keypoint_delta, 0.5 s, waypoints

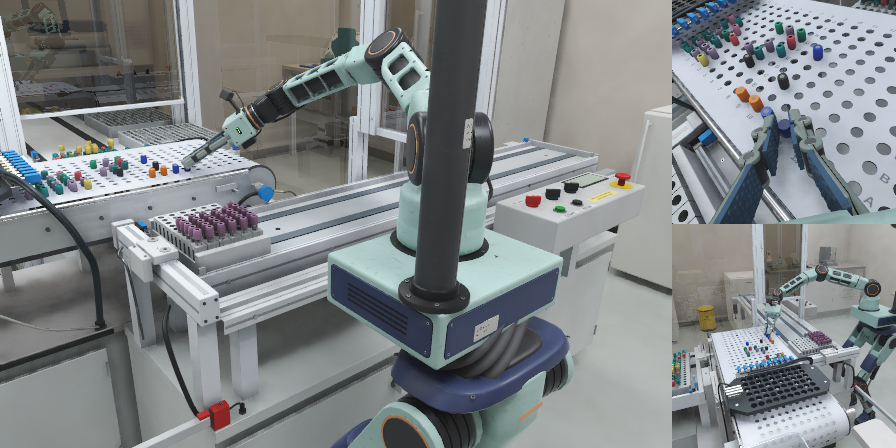R -354 381 1354, -83 56 -5, -7 -2 100, 14. Base. Camera 472, 1 37 93, 100 -2 0

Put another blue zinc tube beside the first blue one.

R500501500501500488500499512 B500500500
